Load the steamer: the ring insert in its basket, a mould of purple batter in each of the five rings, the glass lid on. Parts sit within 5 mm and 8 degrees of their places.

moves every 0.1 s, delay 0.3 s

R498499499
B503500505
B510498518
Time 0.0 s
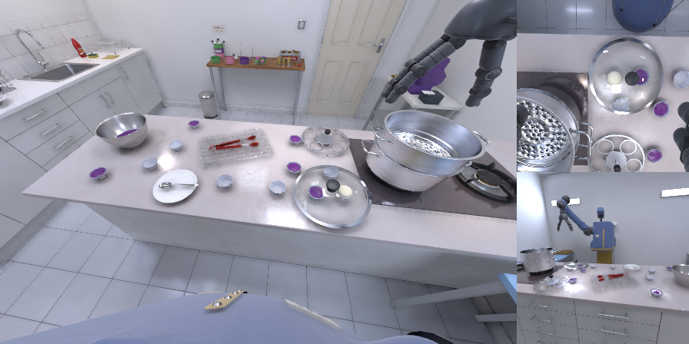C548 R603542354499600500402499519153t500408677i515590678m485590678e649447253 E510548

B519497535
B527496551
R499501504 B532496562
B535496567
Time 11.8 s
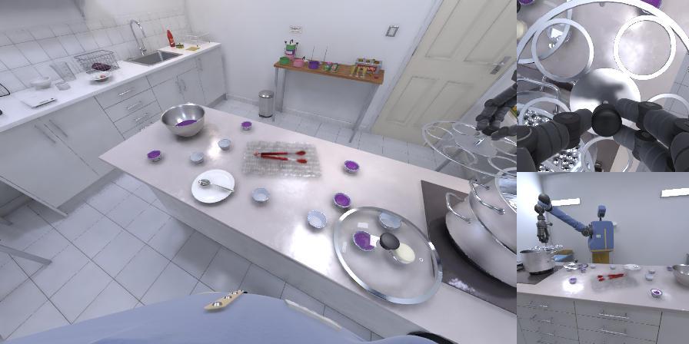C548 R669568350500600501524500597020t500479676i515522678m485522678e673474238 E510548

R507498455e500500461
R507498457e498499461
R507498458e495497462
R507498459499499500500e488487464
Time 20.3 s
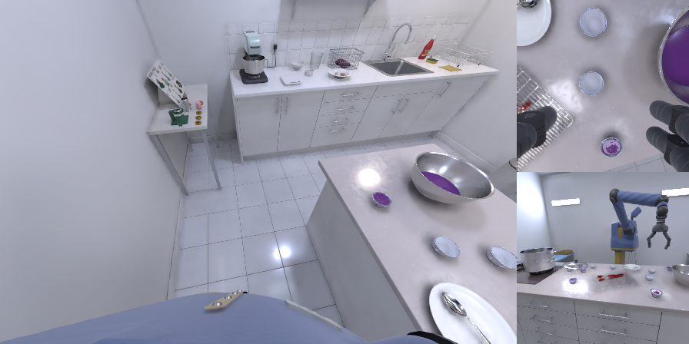C548 R704583304501600501523499597098t500439677i515559678m485559678e666467202 E510548

R460516525500498500500
R456516527500498500500e508507525
R455516528e507506528
R455516528501498501500e507507529
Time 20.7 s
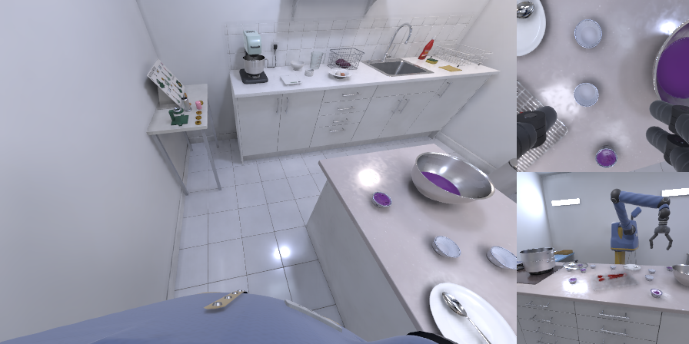C548 R693589311501600500522500598098t500439677i515559678m485559678e670469209 E510548

R456517528501498501500e506507531
R456517527501498501500e504505534
R456517527501498501500
R456516528501498501500
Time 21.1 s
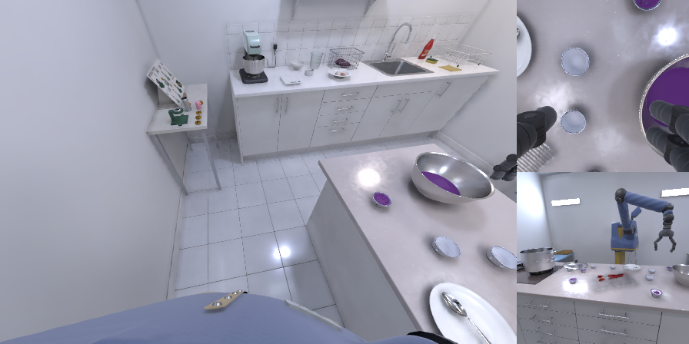C548 R673597325501600500519500598098t500439677i515559678m485559678e671470222 E510548

R456517528501498501500
R456517528501498501500
R457518527501498500500
R458520526501498501500
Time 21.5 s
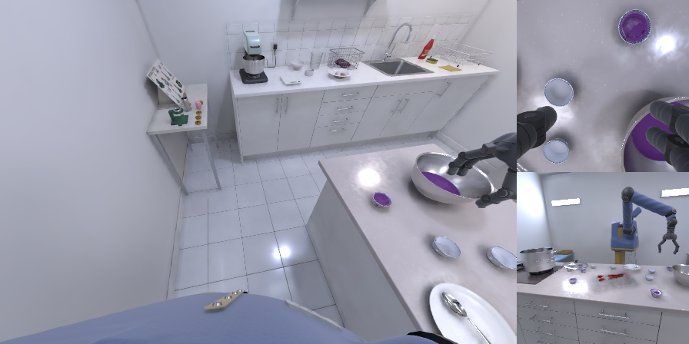C548 R657604335501600499517500599098t500439677i515559678m485559678e670470239 E510548

R463526523501498501500
R470533519
R478539513501499501500
R485541509e501520532
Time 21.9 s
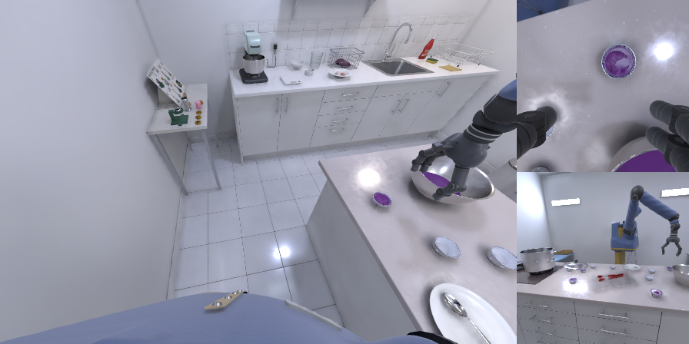C548 R640613346501600499514501599098t500439677i515559678m485559678e667470259 E510548

R492542504
R497540500
R499532499
R500521499
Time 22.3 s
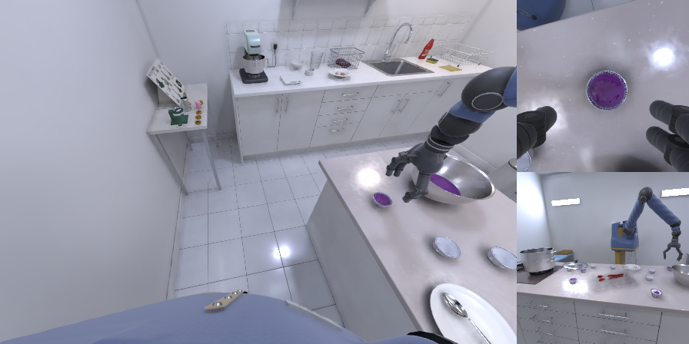C548 R631632352500600499513501599098t500439677i515559678m485559678e666477274 E510548

R499509499
R499502499
hold
hold
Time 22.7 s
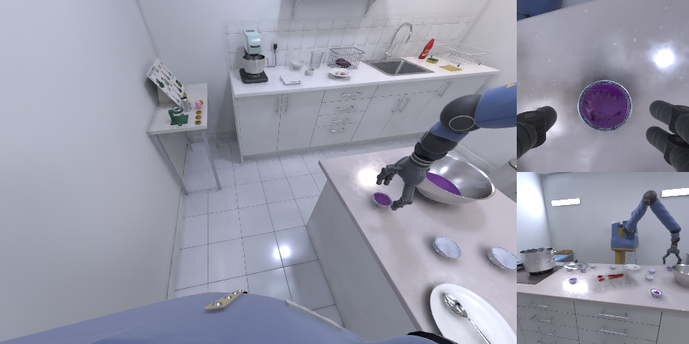C548 R631643352500600500513500599098t500439677i515559678m485559678e667483278 E510548

hold
hold
hold
R499498500
hold
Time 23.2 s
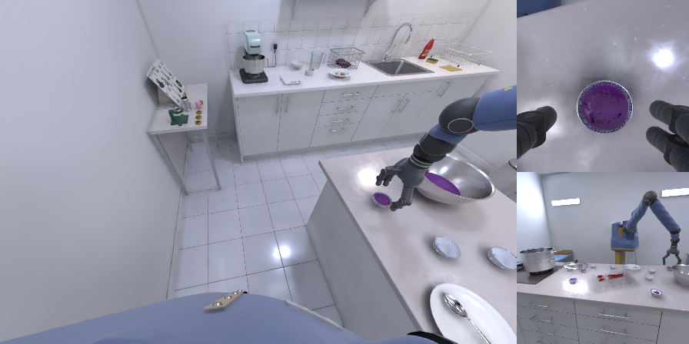C548 R631643352500600500513500599098t500439677i515559678m485559678e667483279 E510548

hold
R499499499
R499500499t500505500i500496500m500496500
R499503500t500506500i500495500m500495500
R499508500m500495500
R499515500i500495500m500495500
R500519500i500495500m500495500
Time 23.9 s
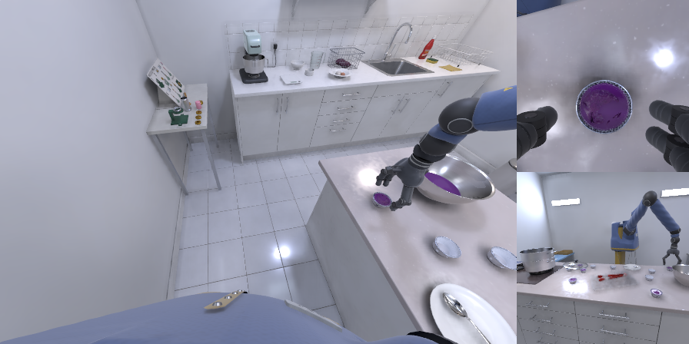C548 R631644352500600500513500599092t500443677i515557678m485556678e667484279 E510548

R499518499t500501500i500495500m500495500
R499512499t500504500i500495500m500495500
R499505499t500504500i500495500m500495500
Rt500504500i500495500m500495500
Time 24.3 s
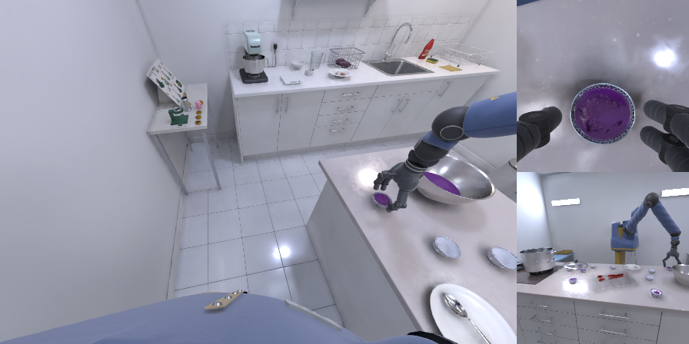C548 R632651352500600500513500599084t500445677i515551678m485551678e668488283 E510548

Rt500505500i500495500m500495500
Rt500505500i500495500m500495500
Rt500505500i500495500m500495500
Rt500505500i500495500m500495500
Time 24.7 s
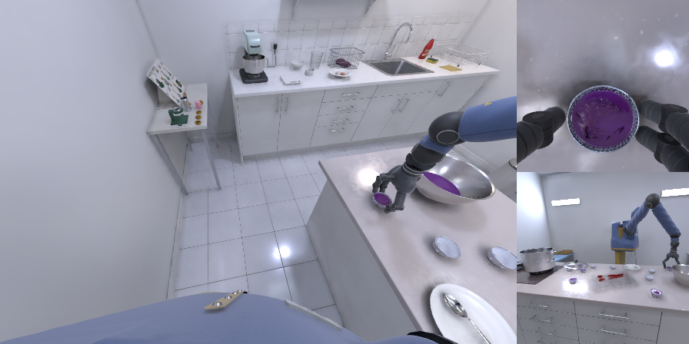C548 R632653352500600500513500599072t500451677i515545678m485545678e668489284 E510548

Rt500500499i500499500m500495500
Rt500501500m500499500
Rt500504499i500497499m500498499
R498497499t500509499i500495499m500497499
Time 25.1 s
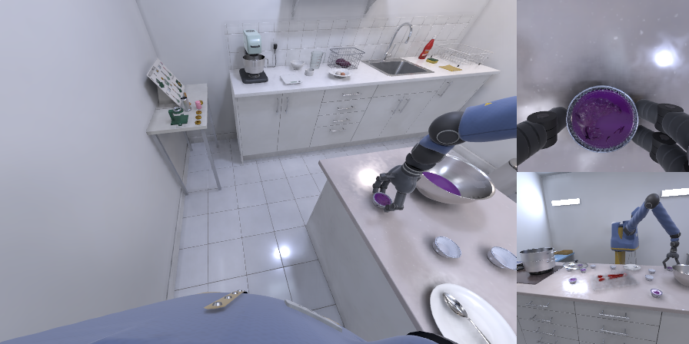C548 R632653352500600500513500599067t500452677i515543678m485541678e668489284 E510548

R498491499t500510499i500493499m500495499
R499481499
R499467499i500493499m500493499
R499456499
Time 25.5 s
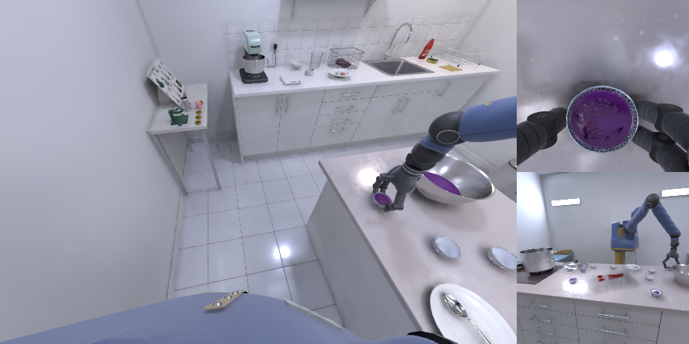C548 R631651352500600500513500599065t500454677i515542678m485541678e668489283 E510548

R498448500
R498445500
R499444500
R499444500
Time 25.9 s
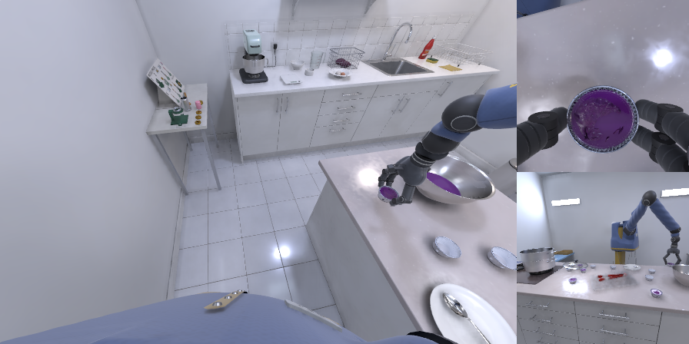C548 R631636352500600501513499599065t500454677i515542678m485541678e667480274 E510548

R499444500e489473479
R498444500
R498444499
R498444499e496487480
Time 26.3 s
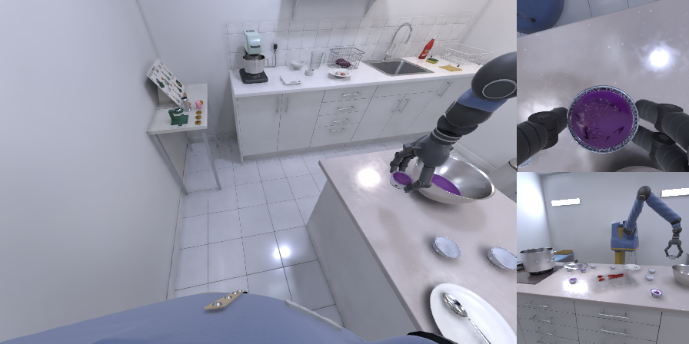C548 R632613353500600501513499599065t500454677i515542678m485541678e663468263 E510548

R499447500e502496482
R500452500e499494486
R499463500e494491492
R498475500
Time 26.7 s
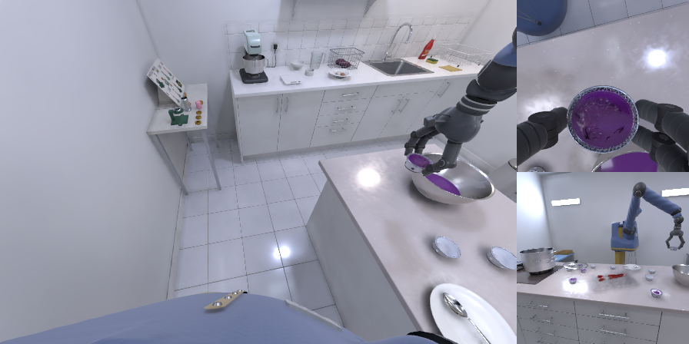C548 R632590352500600501513499599065t500454677i515542678m485541678e662461254 E510548

R498487500
hold
R499498499
hold
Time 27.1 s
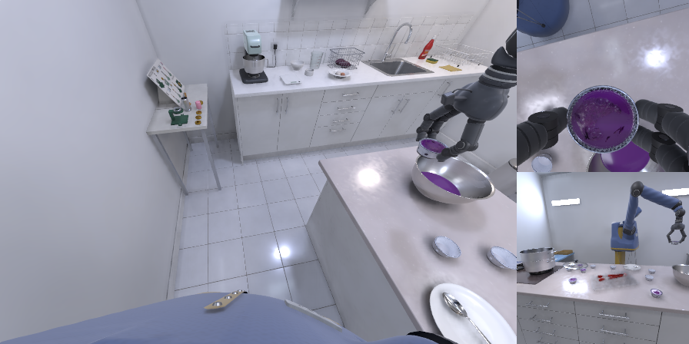C548 R632579353500600500513500599065t500454677i515542678m485541678e659457250 E510548

hold
hold
R497498499
hold
R498499498
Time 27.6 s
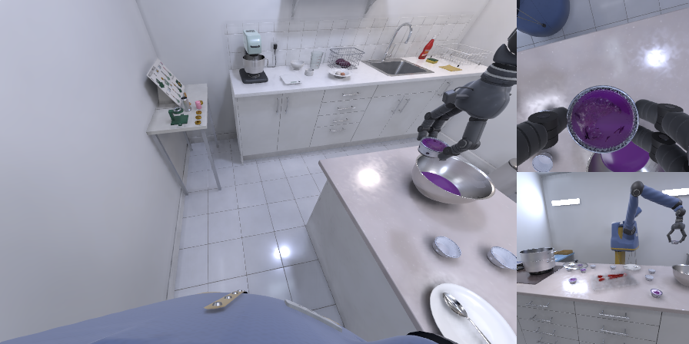C548 R632579353500600500513500599065t500454677i515542678m485541678e659457250 E510548

hold
R498498499
hold
B500499498
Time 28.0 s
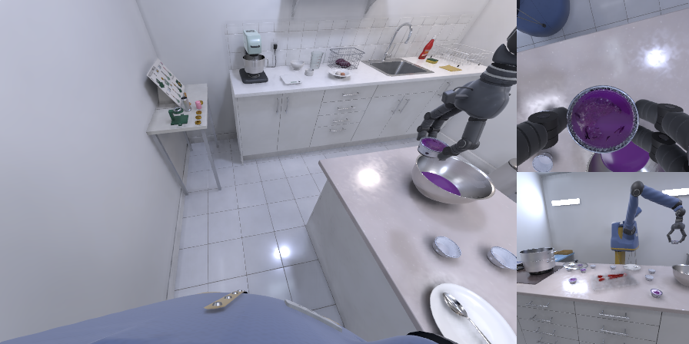C548 R631579352500600500513500599065t500454677i515542678m485541678e659457250 E510548

B498496491
B495492481
B492487470
B489482460
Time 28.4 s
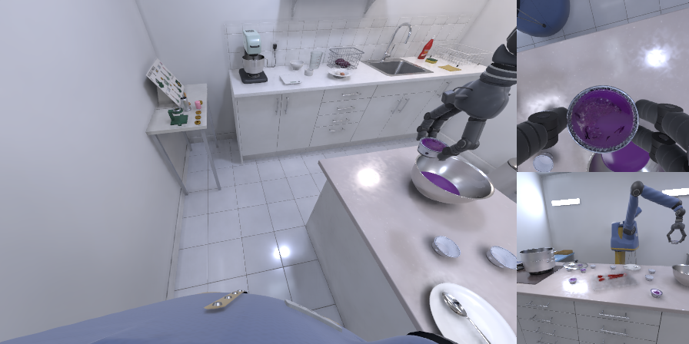C548 R631579352500600500513500599065t500454677i515542678m485541678e659457250 E510548

R500498497 B487478450
B484475442
B482473434
B480470428
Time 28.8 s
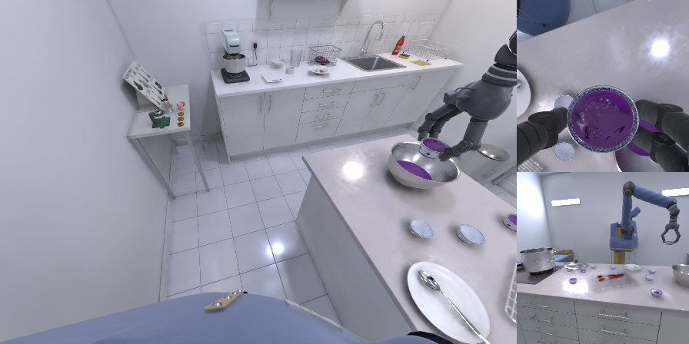C548 R632579352500600500513500599065t500454677i515542678m485541678e657457254 E510548

B479468424
B478466420
B477465418
B477465417
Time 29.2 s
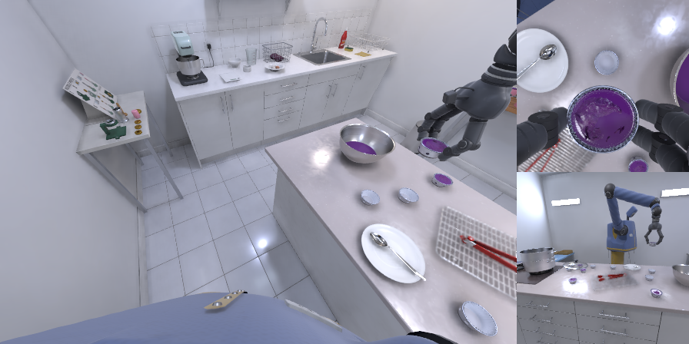C548 R631579352500600500513500599065t500454677i515542678m485541678e659457249 E510548

B477466419
R497498499500500499500 B478467421
B479468424
B481470429
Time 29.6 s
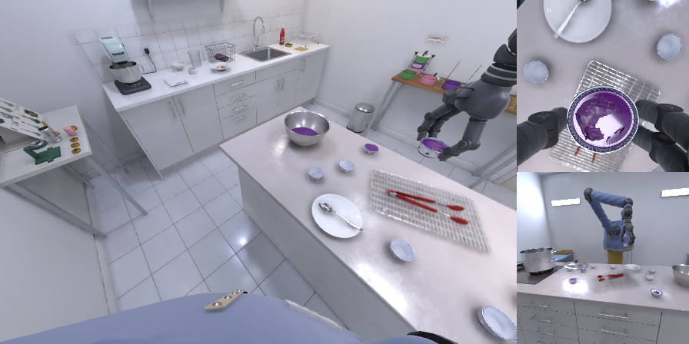C548 R631579352500600500513500599065t500454677i515542678m485541678e658457250 E510548

R498498500 B483473436
B485476444
B487479453
B490484462
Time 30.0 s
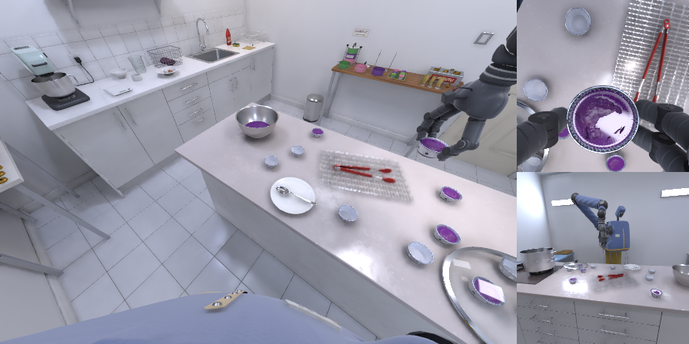C548 R631579353500600500513500599065t500454677i515542678m485541678e658457251 E510548

B492488472
B495493483
hold
hold
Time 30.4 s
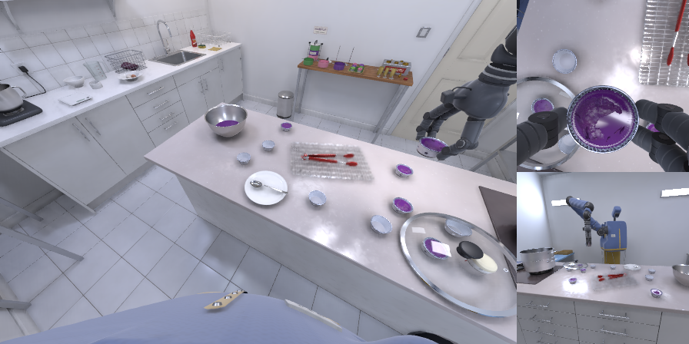C548 R631579353500600500513500599065t500454677i515542678m485541678e657457253 E510548

B500500500
E492500
E471500
E439500
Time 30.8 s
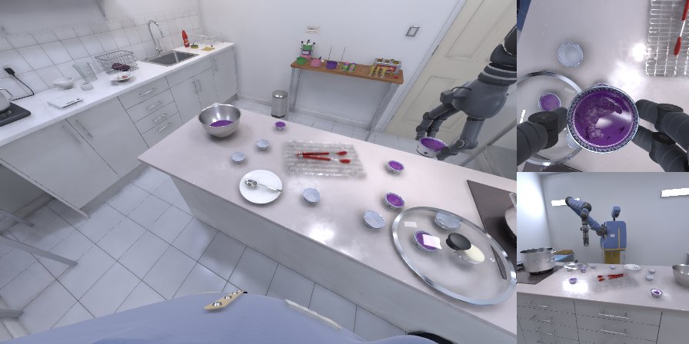C548 R631579353501600500513500599065t500454677i515542678m485541678e659457251 E510548

E406500
E377500
E356500
E346500
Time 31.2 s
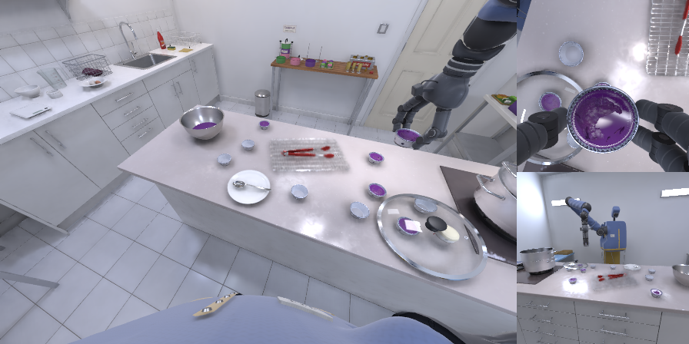C548 R605579376500600500493500600065t500454677i515542678m485541678e652457282 E499548

E348500
E361500
E384500
E417500
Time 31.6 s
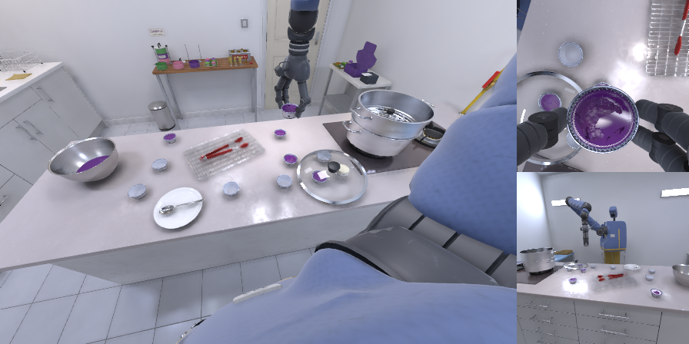C548 R501579411500600500436500577065t500454677i515542678m485541678e594457362 E463548

E452500
hold
hold
hold
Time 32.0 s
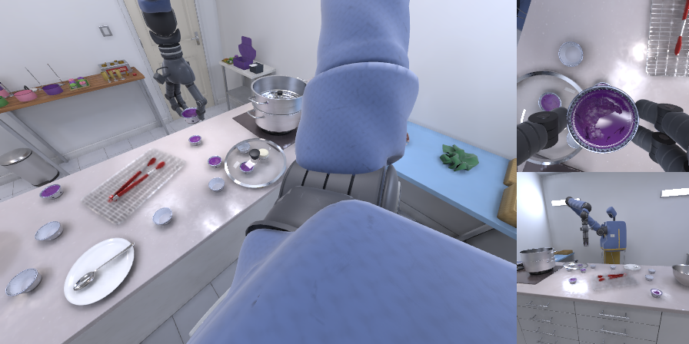C548 R426579396500600500410500543065t500454677i515542678m485541678e531457389 E439548

hold
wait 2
R505498505500501500500
R511498513500503500500
R519498525500506501500
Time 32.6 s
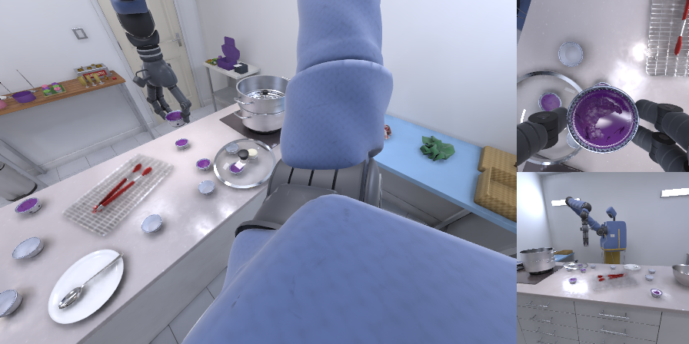C548 R423579395500600500409500542065t500454677i515542678m485541678e529457390 E438548

R525499534500508500500
R529499540500509500500
R529498543501509500500
R530498544501510500500
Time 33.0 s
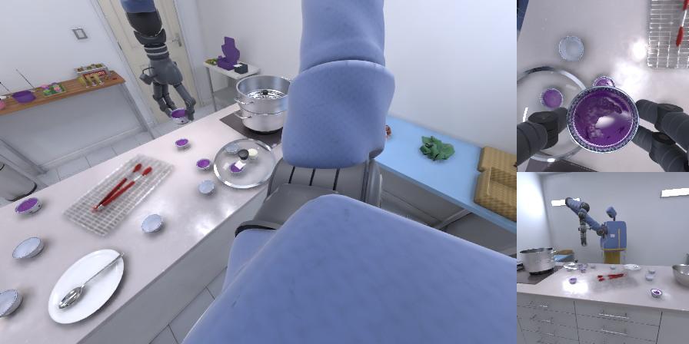C548 R429578403499600500412500547065t500454677i515542678m485541678e537460392 E438548

R531498544501510499500
R531498544501510499500
R531498544501510499500e509496495
R531498545501510499500e505492493
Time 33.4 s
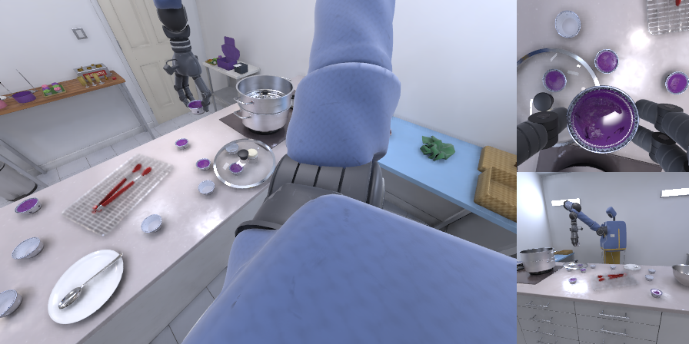C548 R441579421499600499419500559065t500454677i515542678m485541678e547466394 E438548

R531496544502510499500e506499498
R531497544502510500500e508508504
R532498545501510500500
R532499545501509499500
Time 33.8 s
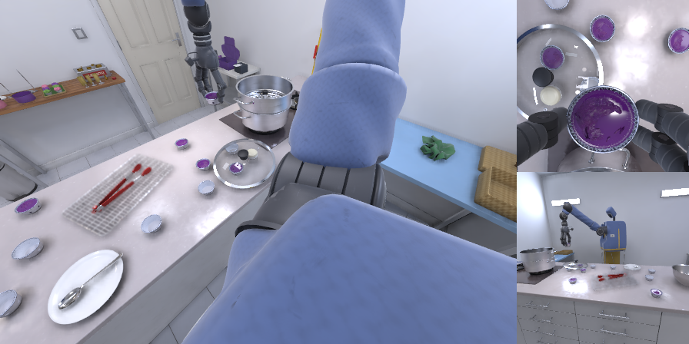C548 R454579440500600499429501570065t500454677i515542678m485541678e552465392 E438548

R530498545501509499500
R530497544501510499500
R531497544501510499500e493506506
R531498544502510500500e485497502
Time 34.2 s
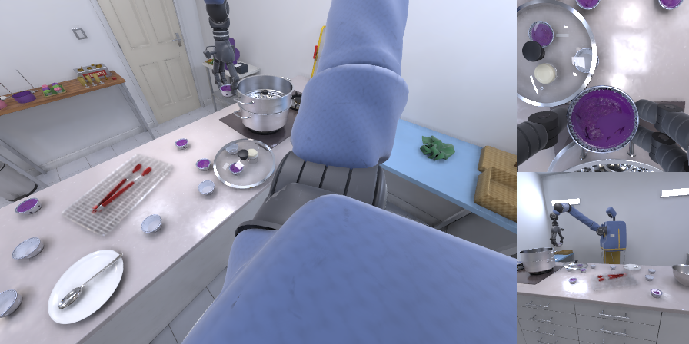C548 R467579460500600499439501579065t500454677i515542678m485541678e554469394 E438548

R530498543502510500500e481498503
R528502540502508499500
R525508535501507499500
R517513523
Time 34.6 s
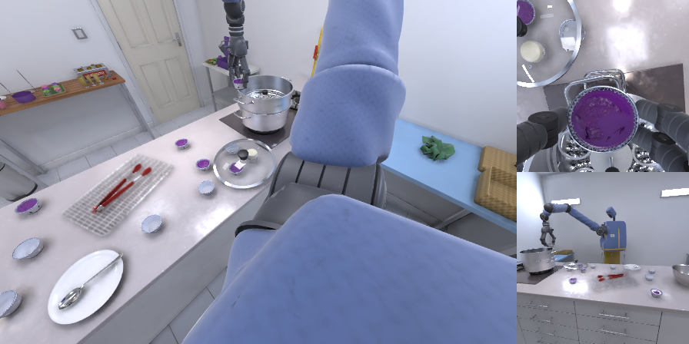C548 R480579479499600499452501588065t500454677i515542678m485541678e550468394 E438548

R509514511
R503508501
hold
R499497497
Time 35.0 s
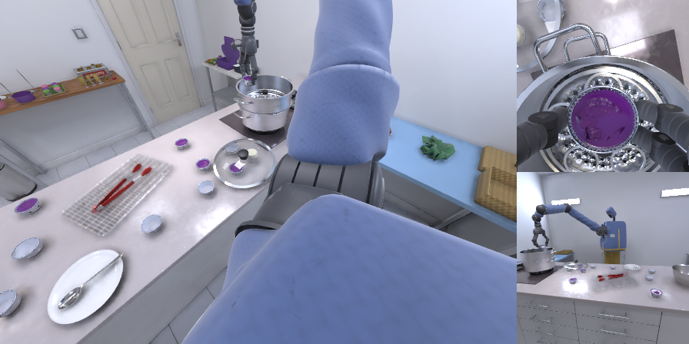C548 R489584492500600499459501591065t500454677i515542678m485541678e548473398 E438548

hold
R500500498
R500506497
R499514495
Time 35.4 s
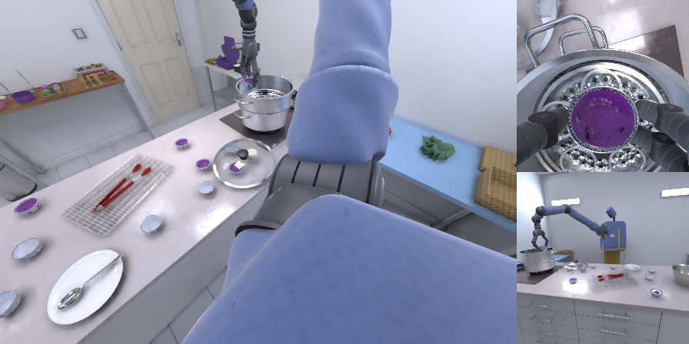C548 R489585493500600500459500591065t500454677i515542678m485541678e548473399 E438548

R499526495
R499535495
R500539496e502524514
R501537497e501522512
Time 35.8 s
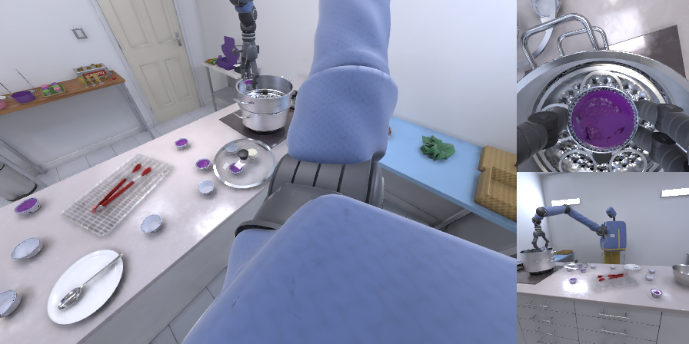C548 R488590492500600500459500591065t500454677i515542678m485541678e549477400 E438548

R501529498501500501500e499519511
R500521498e499517509
R500514498
R501512497
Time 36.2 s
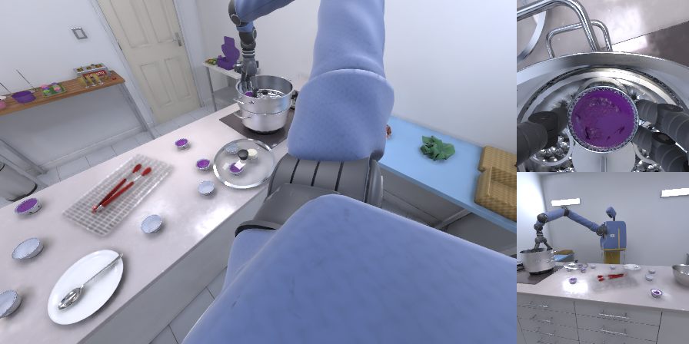C548 R488607491501600500459501591065t500454677i515542678m485541678e551484404 E438548

R501506498
hold
hold
hold
